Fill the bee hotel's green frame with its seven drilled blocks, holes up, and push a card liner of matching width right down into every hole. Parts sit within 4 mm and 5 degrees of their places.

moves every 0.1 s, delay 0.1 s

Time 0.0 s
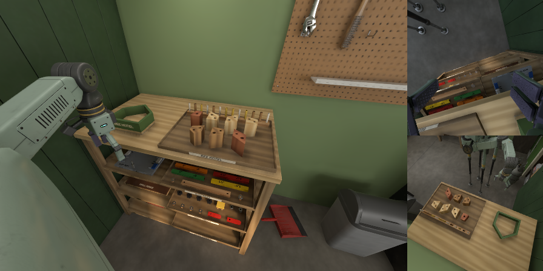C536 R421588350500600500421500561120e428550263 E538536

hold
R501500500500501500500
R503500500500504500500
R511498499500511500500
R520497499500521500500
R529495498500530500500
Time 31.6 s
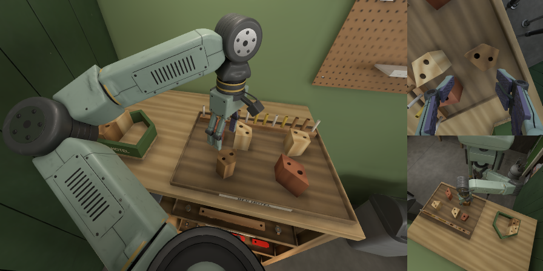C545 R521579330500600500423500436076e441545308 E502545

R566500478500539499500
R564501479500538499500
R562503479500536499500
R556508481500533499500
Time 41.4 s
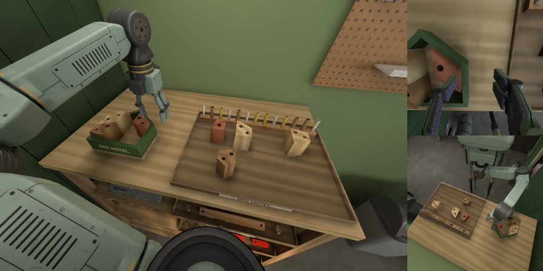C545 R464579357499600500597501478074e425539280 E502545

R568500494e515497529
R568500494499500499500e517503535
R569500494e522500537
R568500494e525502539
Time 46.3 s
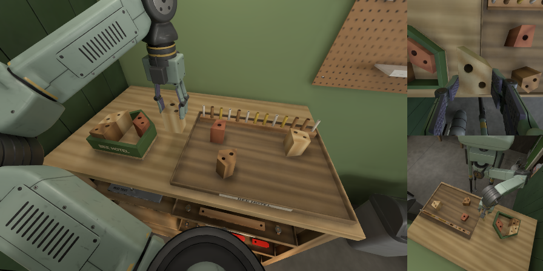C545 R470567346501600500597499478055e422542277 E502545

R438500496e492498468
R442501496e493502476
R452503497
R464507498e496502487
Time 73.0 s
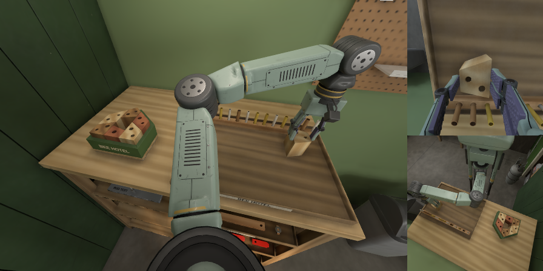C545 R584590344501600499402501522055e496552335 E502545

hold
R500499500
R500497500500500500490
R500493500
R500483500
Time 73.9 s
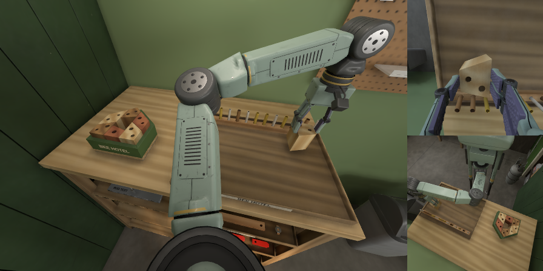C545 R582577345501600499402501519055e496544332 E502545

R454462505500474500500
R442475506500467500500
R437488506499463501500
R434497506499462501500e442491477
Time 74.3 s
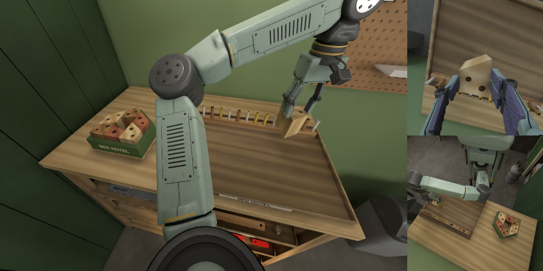C545 R563564347502600500402502481055e478538326 E502545

R434500506499462501500e444493473
R433500506499461501500e445495469
R434500506499462501500e450497468
R434500506499462501500e454497465
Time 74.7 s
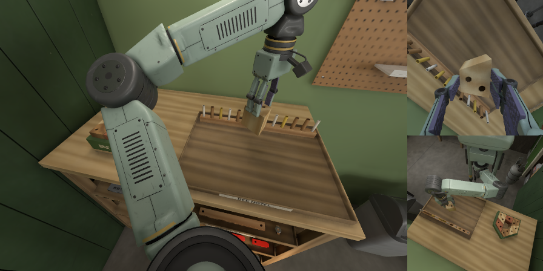C545 R536564349501600500426501433055e455535314 E502545

R434501507499462501500e458497463
R433501507499461501500
R434500506500462501500
R436500506500463501500
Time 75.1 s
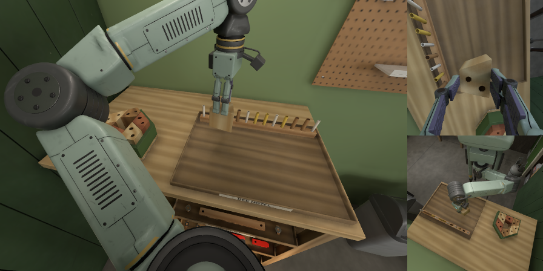C545 R509564352501600499471500404055e439534299 E502545

R435500506500463501500
R435501507499462500500
R434500506499462500500
R435500506500463501500
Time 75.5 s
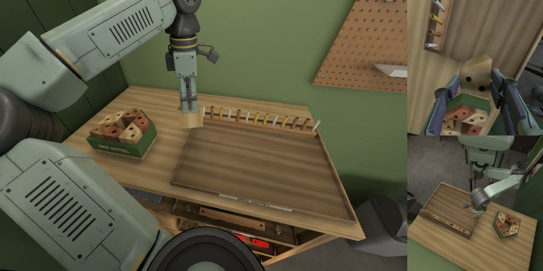C545 R482564355502600499524499403055e430534285 E502545

R435500506500462502500e487506480
R436501506500463501500e489509486
R435501507500463500500
R436500507500463501500e495502490
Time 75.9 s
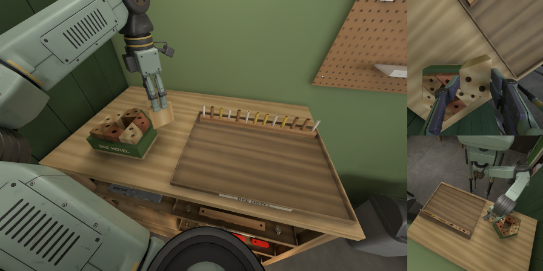C545 R455564357501600499571499429055e425536277 E502545

R441500506500465501500e496503495
R450504505500471501500
R461506504500478501500
R476505503500486501500
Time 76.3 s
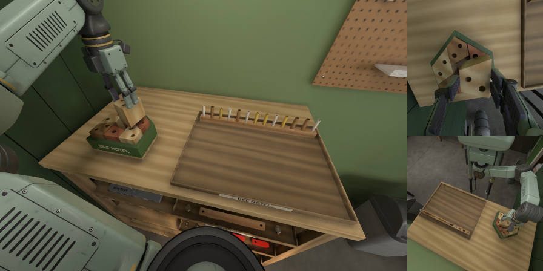C545 R432565359502600500595498468055e424538276 E502545

R489503501500493501500
R496501501
hold
R501499500500500500500
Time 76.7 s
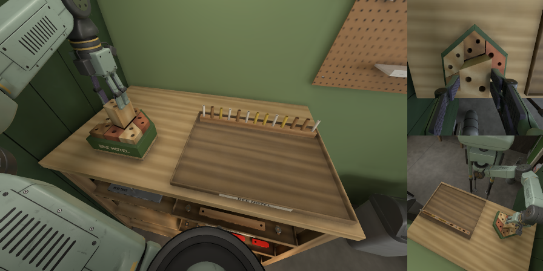C545 R427567360501600500597499477055e424538276 E502545

R501500500
hold
hold
R500500500
R500501500501501500500
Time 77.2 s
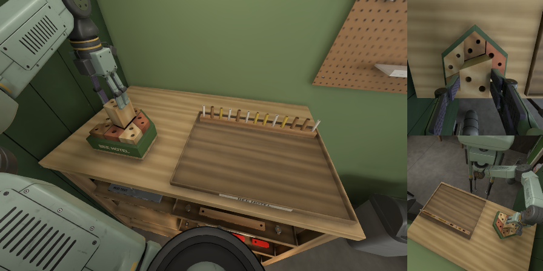C545 R427567360501600500597499478055e424538276 E502545

R500503500
R500506500501500500500
R500511500
R500515500
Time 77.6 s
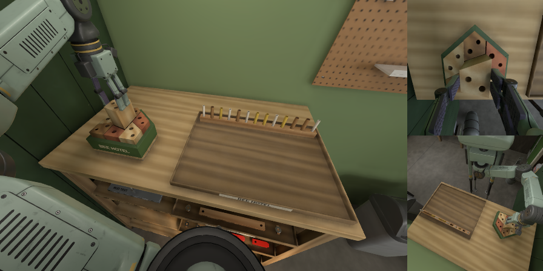C545 R427569360500600501597500477055e423539275 E502545

R500518499
R501520500
R500523500
R500522500
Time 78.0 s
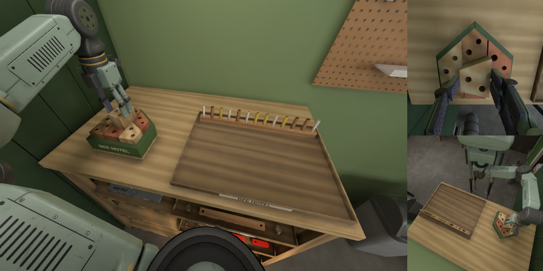C545 R428578360500600501597500477055e421543273 E502545

R500519499
R501514499
R501508500
R500504500
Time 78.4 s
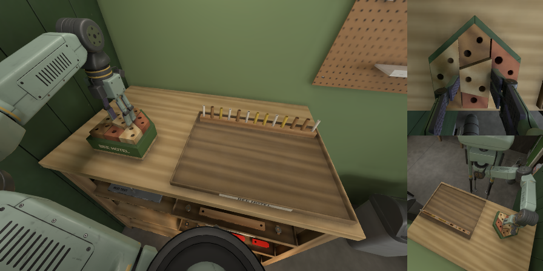C545 R428584360500600501597500477055e419546272 E502545

hold
hold
hold
R500500500500500500510
R500500500500500500508
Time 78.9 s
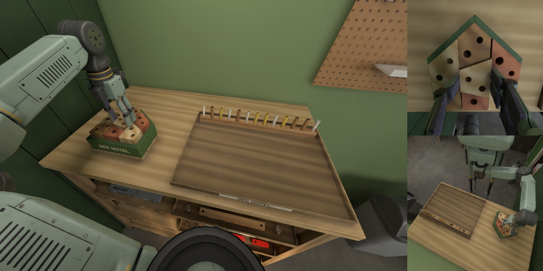C545 R428585360500600501597500477055e419546272 E502545

hold
hold
R502498500
R506493500
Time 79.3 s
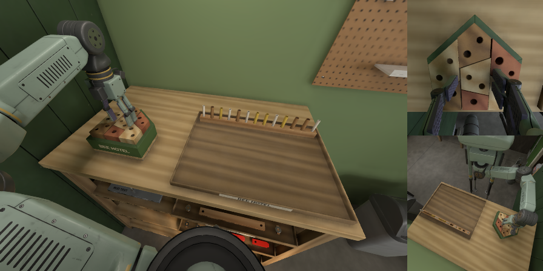C545 R428585360500600501597500477063e419546272 E502545

R516489500
R531487501
R547489501500500500460
R559493502500500500460
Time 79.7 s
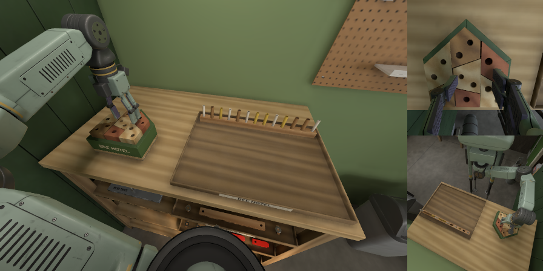C545 R436580360500600501597500477063e421543274 E502545

R564498501499500500460
R564500501499500500461
R567500501
R567499501e514497527
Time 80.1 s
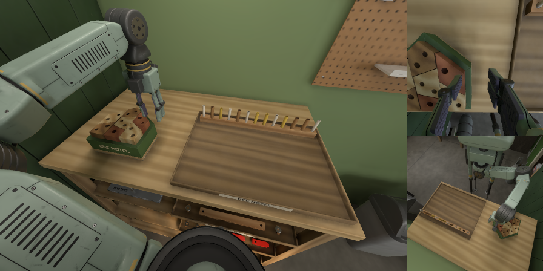C545 R462579360499600500597501477039e426538281 E502545

R566499501e514505533
R566500501e518502534
R565500501e523495532
R566499501e526501538
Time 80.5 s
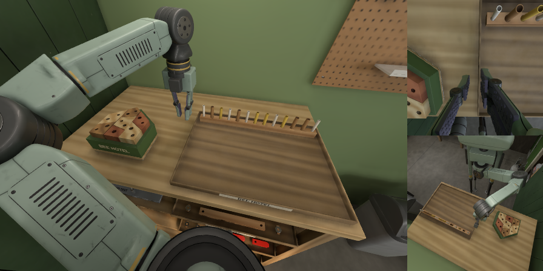C545 R489579360500600500597501477020e434538295 E502545

R566499502e529505540
R566500502
R566500501
R564499500500500499500e540503535
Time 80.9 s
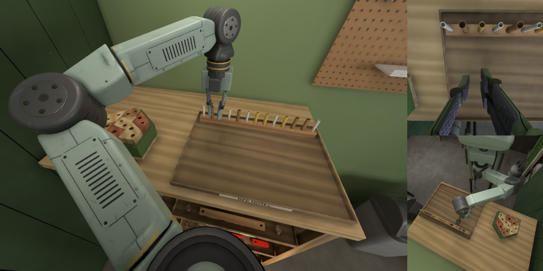C545 R517579361500600500597500477020e448537310 E502545

R566499501e544508537
R565501502
R565500501
R567499501
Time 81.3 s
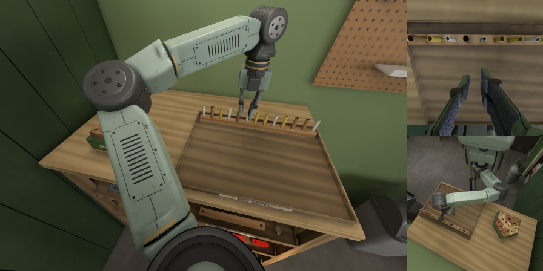C545 R543579361500600500597500478020e467538323 E502545

R567500501
R564500502
R566499501
R565499502
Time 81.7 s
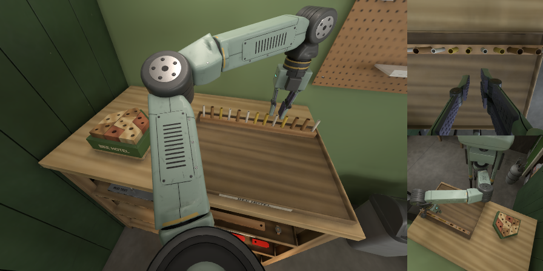C545 R571579361500600499597500478020e492537329 E502545

R564502502
R563505502500500499500
R558510501
R547514501
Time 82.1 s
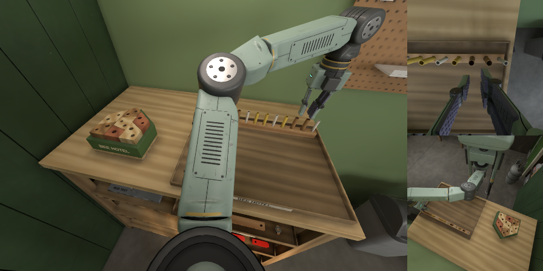C545 R597580362500600499597500478020e518540329 E502545

R531513502
R517508502
R507503502
hold
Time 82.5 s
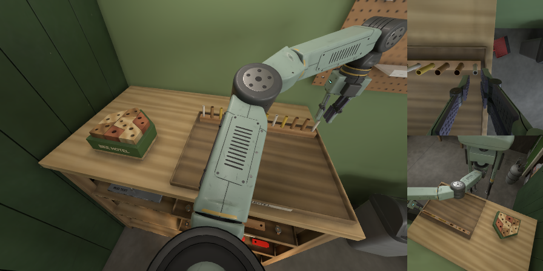C545 R609584362500600499597499477020e528543327 E502545

hold
hold
hold
hold
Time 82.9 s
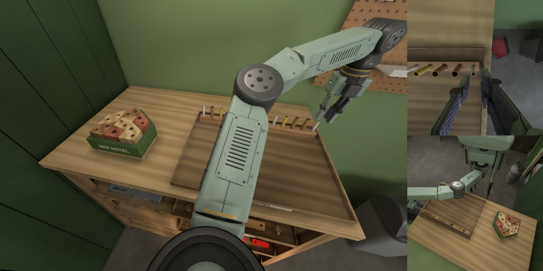C545 R609584362501600499597499477020e527543328 E502545

R499499500
hold
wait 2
R499505500
R498510499
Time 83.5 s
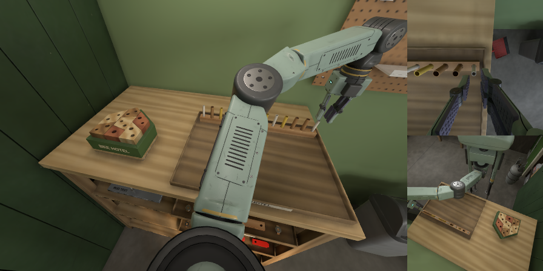C545 R609584362501600499597499477020e527543328 E502545

R498513500
R500513500
R501510500
R500505500500500500488
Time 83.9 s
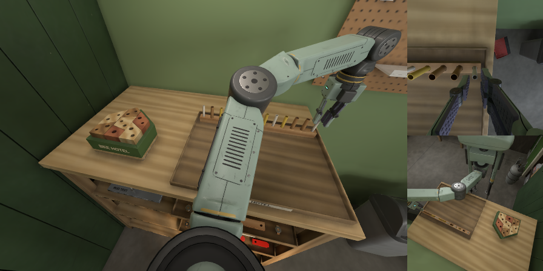C545 R608589362501600499597499477020e525545329 E502545

hold
hold
hold
hold
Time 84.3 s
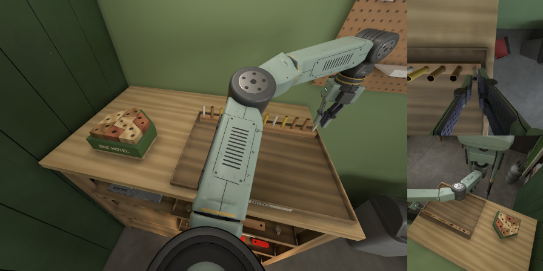C545 R608590362501600499597499477010e525545329 E502545

hold
R500500500500500500497
R500498500
R500493500
R500482500
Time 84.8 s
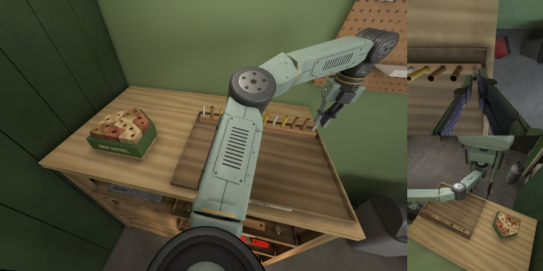C545 R608589362501600499597499477009e525545329 E502545

R499471500
R493461499
R483457498
R466454498
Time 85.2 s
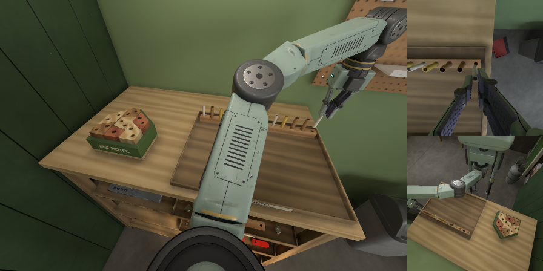C545 R605574362501600500597499478009e525539326 E502545

R451460497
R439470496
R434483495
R433493495
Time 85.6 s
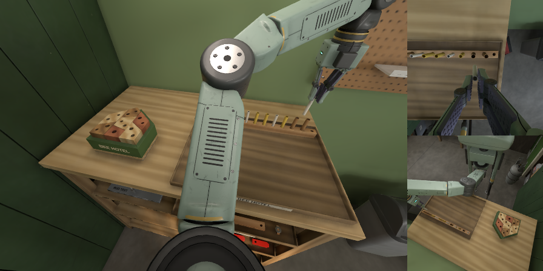C545 R583562360501600500597499477009e504531325 E502545

R432498495
R432501495e437502492
R433502495
R432502495
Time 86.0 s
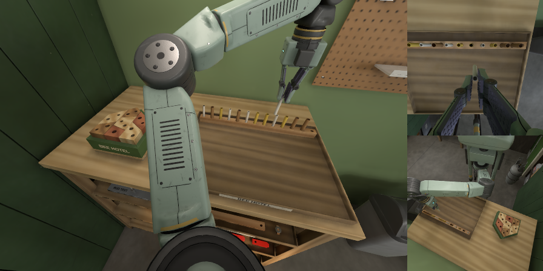C545 R555561358501600500597499477009e477530322 E502545

R432501495
R433501495
R433501495
R432501495
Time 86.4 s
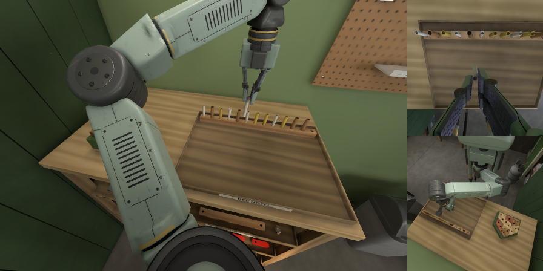C545 R528561356501600500597499477009e455533312 E502545

R433501495
R433501495
R432501495e463517472
R434501495e467512468
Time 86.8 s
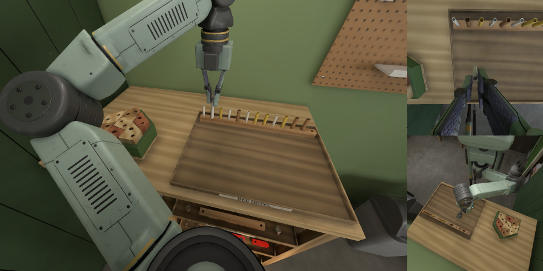C545 R500561354501600500597499477009e438539301 E502545

R433502495e471503461
R434501495e476501462
R433501495e480497459
R433501496e483499463
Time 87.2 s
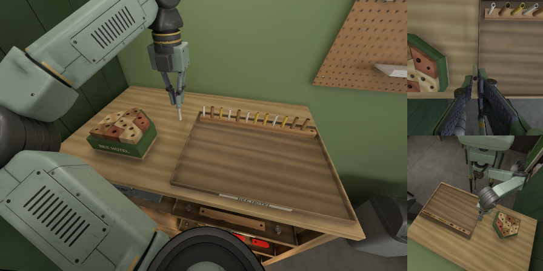C545 R473562352501600500597499477009e427540285 E502545

R433500495e486501467
R434500495e490498469
R434501495e492498473
R433500495
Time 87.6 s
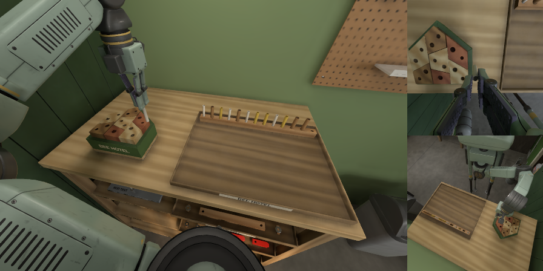C545 R445562350501600499597499478009e422539272 E502545

R435501495
R434502496
R438502496
R448503496e499501496
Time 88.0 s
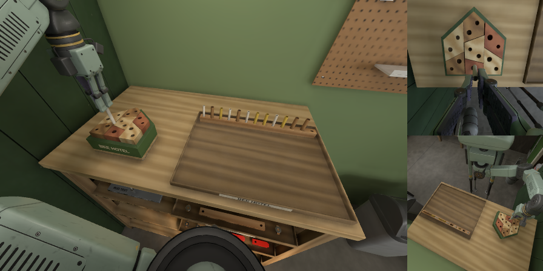C545 R419562348502600499597498477009e420542268 E502545

R459505497
R475504499
R487503500
hold
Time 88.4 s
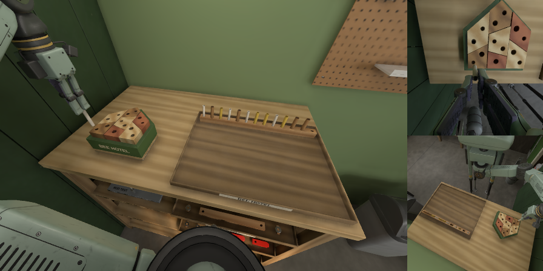C545 R407563347501600499597499477009e420542268 E502545

hold
hold
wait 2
R501500501
hold
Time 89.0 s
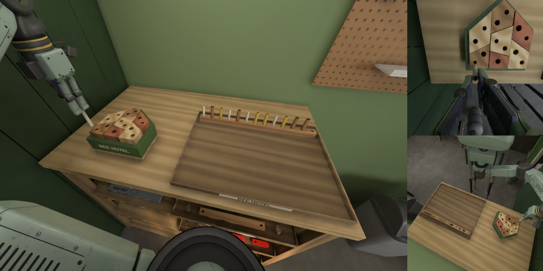C545 R407564347501600499597499478009e419542268 E502545

hold
hold
R500500502
R500501503
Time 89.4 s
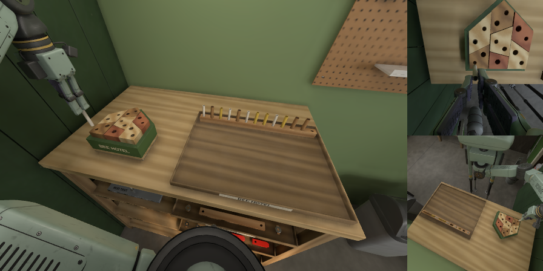C545 R407564348501600499597499478009e420542268 E502545

R500504503501500499500
R500507502
R500510500
R501513500e498501494
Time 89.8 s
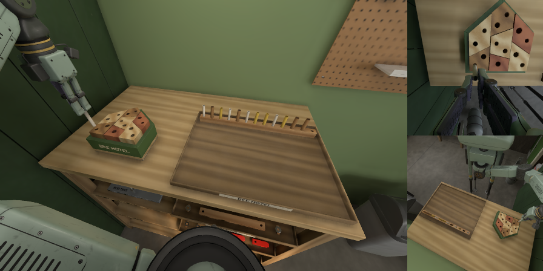C545 R407566348502600500597499478009e419544268 E502545

R500517500e499496491
R500519500
R500521500
R500521500500500500500
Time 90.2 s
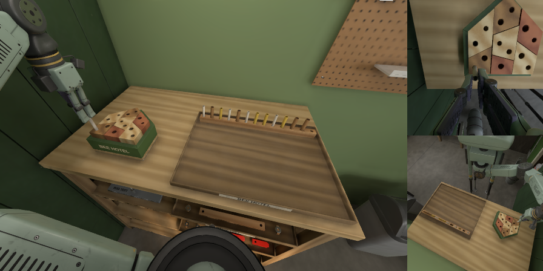C545 R407574348501600500597499477009e418545265 E502545

R500521500
R500520500
R500518499
R500514500
